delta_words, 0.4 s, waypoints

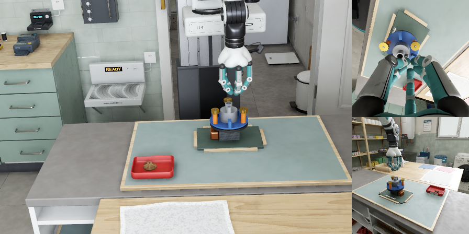R 157 639 1466, 0 100 0, -45 0 -89, 14, tips 0 -15 146, 14 -4 146, 9 12 146, -9 12 147, -15 -5 146. Base. Camera 849, -2 44 90, 100 6 0

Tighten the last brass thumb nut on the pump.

R left 30 ccw 47 close 1t500500500i500500500m500499500r501499499l500500500 B500500500
